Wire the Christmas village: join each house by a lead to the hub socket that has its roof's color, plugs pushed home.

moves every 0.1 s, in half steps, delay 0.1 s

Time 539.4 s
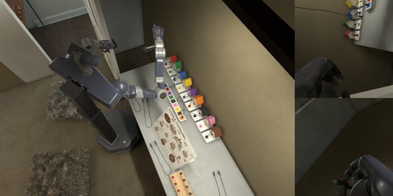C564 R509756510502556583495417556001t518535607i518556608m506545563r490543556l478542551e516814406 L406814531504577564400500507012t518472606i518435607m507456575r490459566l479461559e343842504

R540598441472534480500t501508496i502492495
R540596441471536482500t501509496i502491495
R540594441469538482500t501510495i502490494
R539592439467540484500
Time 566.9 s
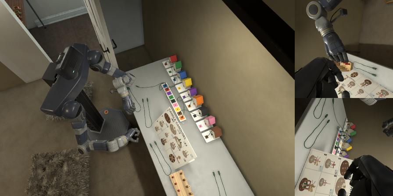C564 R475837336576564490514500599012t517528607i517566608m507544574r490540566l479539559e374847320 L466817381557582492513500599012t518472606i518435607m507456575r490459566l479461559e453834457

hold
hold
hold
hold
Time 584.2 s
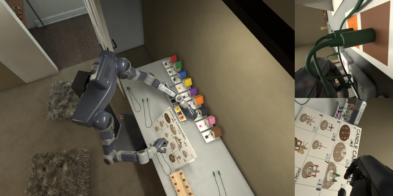C564 R526837319576564490513500599012t517528607i517566608m507544574r490540566l479539559e424847302 L598892399584554501498502600001t517466606i519444608m507455566r490458559l479460553e493841463

L500510502
L500508500
hold
L498506502t501496499i501505498m500500499r499500499
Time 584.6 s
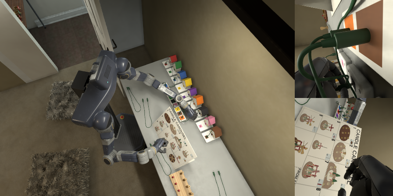C564 R526837318576564490513500599012t517528607i517566608m507544574r490540566l479539559e424847302 L598893399584554501498502600001t517466606i519444608m507455566r490458559l479460553e493841462

Lt501495498r499499498l500499499
Lt501494498i501506497m500500498
L498506502498500502500t502493497i502507496r500499498
L498504502495500512500m500500498l500499499
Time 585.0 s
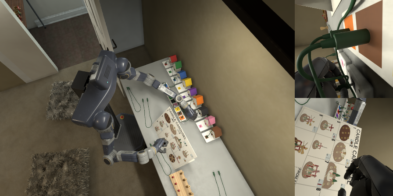C564 R526837318576564490513500599012t517528607i517566608m507544574r490540566l479539559e424847302 L598893399584555501498502600001t516465606i519444608m507455564r490457557l478459552e493841462

L498504504492500523500
L496504506492500527500
L494506504492502527500i500507496
L496506504492502523500r500500499e524474504
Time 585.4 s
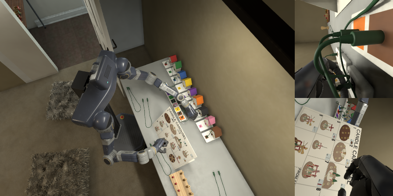C564 R526837318576564490513500599012t517528607i517566608m507544574r490540566l479539559e424847302 L598893399574567497497507600001t517465606i520443608m507455563r490457556l478458551e498836464

L496504502493500515500t501492497
L496504502497500508500
hold
hold
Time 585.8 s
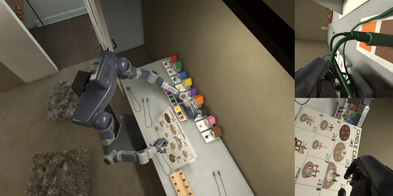C564 R526837319576564490513500599012t517528607i517566608m507544574r490540566l479539559e424847302 L597894400567574495497510599001t516465606i518443608m507455563r490457556l478458551e500834464

Lt502490495i502511494m500500501r500500501
L496504498500502500500t504481489i504518488m500500502l501501501
Lt505473480i506525479m500500501
L496506500t506472479i507526478
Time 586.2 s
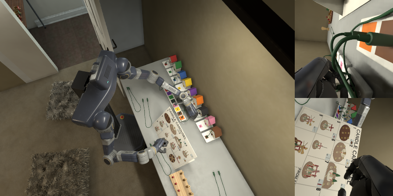C564 R526837319576564490513500599012t517528607i517566608m507544574r490540566l479539559e424847302 L597894400567574494498510599000t516465606i518443609m507455564r490457557l478459552e501834464

L496510500498500500500m500500499
L496514500496500500500r500500499l500499499
L494518500496500500500i507527477
L494520500496500500500
